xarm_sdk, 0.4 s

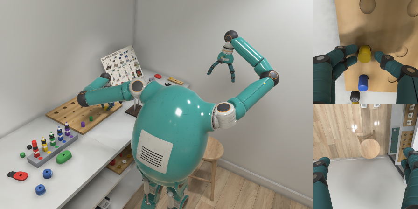R 361 -89 1233, 0 0 -100, 0 100 0, 126, tips 0 -75 146, 12 74 147, -12 74 147. L 143 607 824, 0 0 -100, -3 100 0, 29, tips 0 24 145, 12 -22 146, -12 -23 147. Base. Camera -1047 -434 1896, 74 39 -55, 52 -85 9
right.set_servo_cartesian([361.3, -89.3, 1232.9, 179.9, 0.0, 179.9])
right.set_gripper_position(850)
right.move_thumb(0.0, -74.9, 145.6)
right.move_index(11.5, 73.6, 146.7)
right.move_middle(-11.5, 73.6, 146.7)
left.set_servo_cartesian([143.3, 607.4, 824.0, -179.8, 0.0, -178.5])
left.set_gripper_position(199)
left.move_thumb(0.0, 24.0, 145.5)
left.move_index(11.5, -22.4, 146.3)
left.move_middle(-11.5, -22.6, 146.7)
base.move(0.0, 0.0, 0.0)

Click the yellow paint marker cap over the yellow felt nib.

right.set_servo_cartesian([361.3, -89.4, 1233.0, 179.9, 0.0, 179.9])
left.set_servo_cartesian([143.5, 607.5, 822.9, -179.9, 0.0, -178.5])
left.set_gripper_position(130)
left.move_thumb(0.0, 19.1, 145.4)
left.move_index(11.5, -18.4, 146.3)
left.move_middle(-11.5, -17.7, 146.7)
base.move(0.1, 0.0, 0.0)
